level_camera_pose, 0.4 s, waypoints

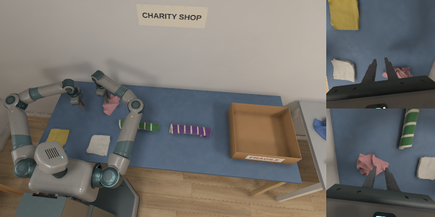R -446 1271 883, 0 100 -1, -18 -1 -98, 32. L -626 1273 818, 0 100 0, -15 -1 99, 30. Base. Camera 2245, -1 85 53, 100 2 0
R389818471500600499482499402032 L343818454500600500485499599030 B500500500

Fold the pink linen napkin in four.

R396822488500600500472500404032 L359823455501600502443499582030
